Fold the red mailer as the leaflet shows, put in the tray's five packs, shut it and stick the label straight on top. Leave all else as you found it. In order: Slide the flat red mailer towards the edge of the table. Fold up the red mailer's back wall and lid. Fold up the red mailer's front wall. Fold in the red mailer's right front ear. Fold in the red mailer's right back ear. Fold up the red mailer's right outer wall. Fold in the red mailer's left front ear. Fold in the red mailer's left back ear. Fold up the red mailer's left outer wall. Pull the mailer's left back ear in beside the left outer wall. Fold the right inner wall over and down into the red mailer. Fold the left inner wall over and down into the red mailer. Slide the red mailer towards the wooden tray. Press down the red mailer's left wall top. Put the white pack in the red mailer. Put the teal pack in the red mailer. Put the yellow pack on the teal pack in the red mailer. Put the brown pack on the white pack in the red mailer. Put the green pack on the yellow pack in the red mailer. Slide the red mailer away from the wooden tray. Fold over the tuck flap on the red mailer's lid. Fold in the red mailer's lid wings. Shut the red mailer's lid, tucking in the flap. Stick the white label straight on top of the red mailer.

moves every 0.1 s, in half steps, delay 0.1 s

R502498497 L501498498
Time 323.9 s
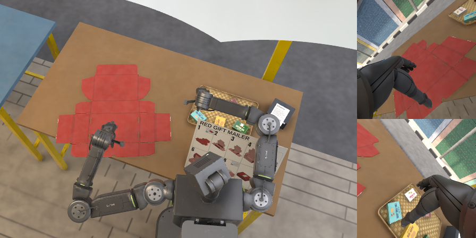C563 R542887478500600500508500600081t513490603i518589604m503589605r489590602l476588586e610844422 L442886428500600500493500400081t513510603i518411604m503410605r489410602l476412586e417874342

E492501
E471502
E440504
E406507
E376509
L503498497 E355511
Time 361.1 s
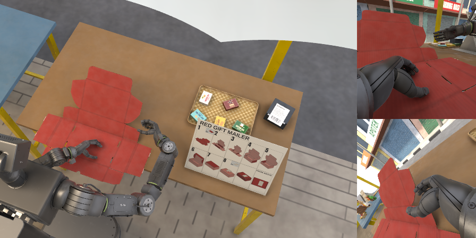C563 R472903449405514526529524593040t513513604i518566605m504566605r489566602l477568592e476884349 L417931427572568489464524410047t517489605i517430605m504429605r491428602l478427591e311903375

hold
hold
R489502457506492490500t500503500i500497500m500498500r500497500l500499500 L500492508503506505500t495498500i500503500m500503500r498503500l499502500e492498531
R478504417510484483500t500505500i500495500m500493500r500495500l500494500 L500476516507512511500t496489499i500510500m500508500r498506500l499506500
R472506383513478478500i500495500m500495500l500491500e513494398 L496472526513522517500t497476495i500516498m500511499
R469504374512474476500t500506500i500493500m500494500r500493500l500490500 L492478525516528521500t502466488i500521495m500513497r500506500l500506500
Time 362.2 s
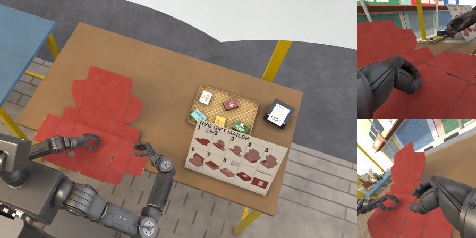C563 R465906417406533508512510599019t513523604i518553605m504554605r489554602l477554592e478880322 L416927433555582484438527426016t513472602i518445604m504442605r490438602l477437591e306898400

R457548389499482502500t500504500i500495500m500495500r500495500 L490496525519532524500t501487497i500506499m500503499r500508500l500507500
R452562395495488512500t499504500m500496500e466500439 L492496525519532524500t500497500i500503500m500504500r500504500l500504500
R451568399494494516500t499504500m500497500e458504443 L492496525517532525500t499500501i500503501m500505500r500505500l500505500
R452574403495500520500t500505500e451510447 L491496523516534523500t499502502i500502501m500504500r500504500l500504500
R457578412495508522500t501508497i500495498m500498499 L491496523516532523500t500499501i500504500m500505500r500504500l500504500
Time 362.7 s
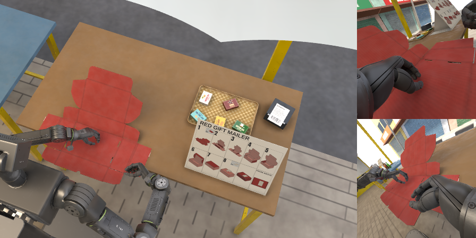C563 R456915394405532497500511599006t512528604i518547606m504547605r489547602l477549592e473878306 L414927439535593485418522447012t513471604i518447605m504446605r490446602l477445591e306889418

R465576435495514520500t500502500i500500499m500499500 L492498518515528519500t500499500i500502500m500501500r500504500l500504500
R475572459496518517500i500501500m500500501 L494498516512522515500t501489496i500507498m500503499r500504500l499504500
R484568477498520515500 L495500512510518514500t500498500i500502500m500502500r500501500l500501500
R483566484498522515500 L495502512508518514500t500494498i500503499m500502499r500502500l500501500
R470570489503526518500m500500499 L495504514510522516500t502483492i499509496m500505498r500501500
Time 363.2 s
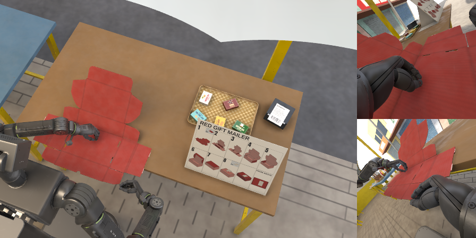C563 R450931381402518506509514599002t513532604i518546605m504547606r489547602l477549592e461883300 L412927443519598490407514466000t513465603i518454604m504451605r490452602l477451591e308882428

R451570496507530521500 L496508516513528519500t500499500i500501500m499500500
R421552512517528525500 L494510516516532523500t502490495i500507497m500503499
R398526529525524525500 L494512516516530523500t504479487i499515493m500506497
R380508539529520525500 L494516510512522515500t501502501i499500500m500499501
R377500544527520524500e406532528 L497518505t502494498i497505498m500501500
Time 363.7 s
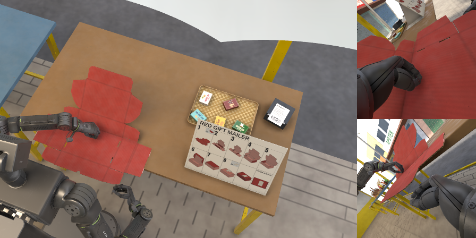C563 R438943382403500526526509596002t513532604i518547605m504546605r489547602l477549592e444893303 L411929447503600497401503486000t513459600i520456604m503455603r490453602l477451591e313876434

R376496547519514516500e431520520 L498518501t503486493i496509496m501504499
R378494546e447510512 L499516498t501506503i499500500m500499501
R377494544e449508509 Lt502498500i500505499m500502500
R387494542500500500500 L498512499t501511504i500498501m500499501
R421496531 Li500497501
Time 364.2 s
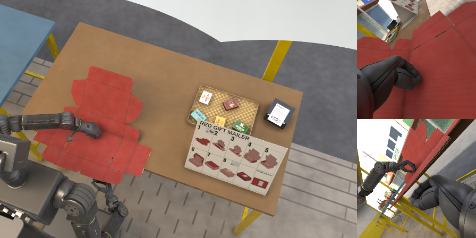C563 R412942392407486534534500594002t513532604i518547605m504546605r489547602l477549592e428898308 L410932448500600500400500491000t511459601i517456604m503455604r490453602l477451591e315876435

R458496515 Li500496502
Lt502505502i500495502m500498501
Lt502505502m500498501
R502500499 Lt503505502i500494502
Lt503506502m500497501
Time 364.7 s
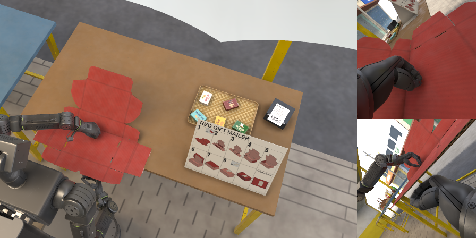C563 R401941396407486534534500594002t513532604i518547605m504546605r489547602l477549592e422898309 L410932448500600500400500491000t511464603i517456605m503454605r490453602l477451591e315876435

Lt503507502i501493502
Lt504508502
R502500501 Li501492502m500498501
L497514497t504509503m500498502
R502500499 Lt504509503i500491503
Lt504510503
hold
Lt504510502i500491502
R479498507 Lm499497501
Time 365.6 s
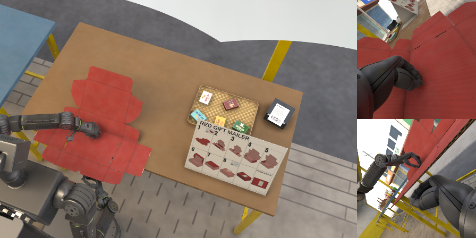C563 R402941396407486534534500594002t513532604i518547605m504546605r489547602l477549592e423898309 L410931448500600500400501491000t513466604i518455605m504454605r490453602l477451591e315876435

R440494522 Lt503510502
R425472530499500496500e474496494 Li501491502
R446440524497500490500e504484466 Lt503510503m500497502
R480418520491500488500e544476447
R504412522482500488500e572476450 Lt501506502i500495502m500499501
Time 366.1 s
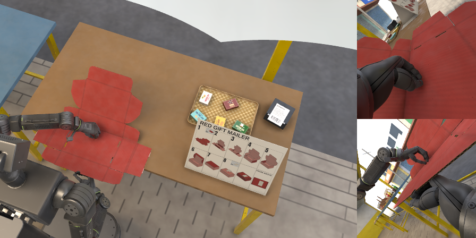C563 R392936401406490534534500594002t513532604i517546605m504546605r489547602l477549592e420898308 L410931448501600500400501491002t514467604i518452605m503453605r490453602l477451591e315876435

R510422530476498494500 Lt500496498i500504499m500502499
R512438538467498498500 Lt500491497i500507498m500503498
R512454540462498504500 Lt500493498i500505499
R512464540458498507500i500501501 Lt500497499i500504499
R510470539458496507500 Lt500505502i500499501m500498501
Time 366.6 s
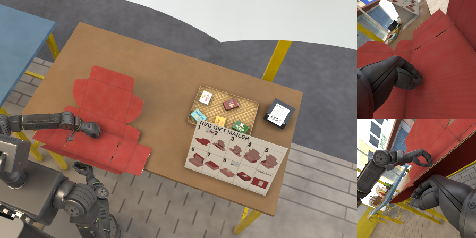C563 R394922407406498534533520592002t513532604i518547605m504546605r489547602l477549592e438894302 L411931448501600500400501491000t513463603i517455605m503455604r490453602l477451591e315876435

R508472539458496507500
R518482537458496507500i500499500 Lt500504501
R527494534456498505500 Li501499500
R530502536456496505500i500499499
R525504539456494505500m500501501 Lt500503500
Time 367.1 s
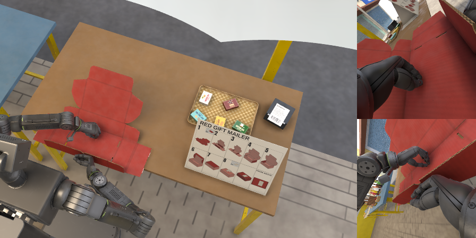C563 R395917414405501533529550582002t513532604i518547606m504546605r489547602l477549592e477883329 L411931448501600500400501491000t513466604i518454605m503453605r490453602l477451591e315876435

R521506540456494507500 Lt499503501
R519508543456494507500 Li500499500
R520510544456494507500m499504501e530424614 Lt499503501
R523514550457496509500m499506501e519422613 Lt499504501
R524516552457498511500m499506502e508424610
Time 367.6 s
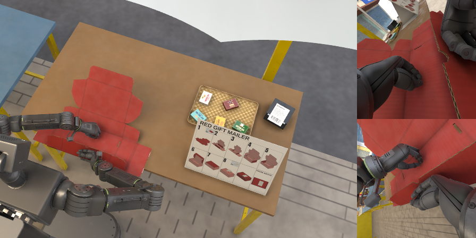C563 R398919422404504528522575562000t513532604i518546605m503543604r489547602l477549592e488869353 L411931448501600500400501491001t513466604i518453605m503453605r490453602l477451591e315876435

R524518554458498513500m500507502e496432598 Lt499505501
R523518548467498509500m499511504
R516516537481498505500m499513504 Lt502506502
R508510516500498500500m500516505
R503502495521498494500m499518505 Lt504506502
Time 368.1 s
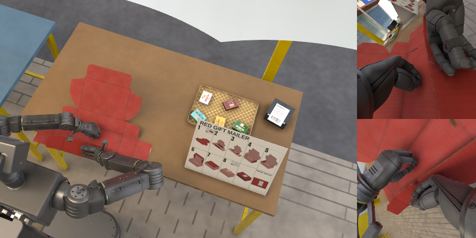C563 R401920428404505528517590541000t513531605i518546605m504538603r489547602l477549592e489855372 L410931447501600501400501491000t510466604i518453605m503454605r490453602l477451591e315876434

R497498480537496490500m500520505 Li501499501
R492492469545498488500m500521504e506554426 Lt505507502
R490492461546500488500m500518503e502558419 Lt505507502i500499501m501499501
R489492457546502488500e497558416 Lt505507502
R487494458547502490500e490560414 Lt505507502
